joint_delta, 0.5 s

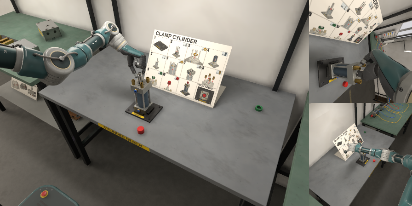R joints 49 22 -38 51 -5 -91 51, 638 -363 194, -37 -33 -87, 67 -74 -1, 2, tips 15 35 124, 16 59 125, 6 45 63, -10 43 56, -22 42 51. Torso joints 900. Base. Camera -12 -885 771, 61 42 -67, 53 -85 -6

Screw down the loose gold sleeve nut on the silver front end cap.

R374708446791671786207505t500497500i500503500m500500500r500499500l500500500 B500500500
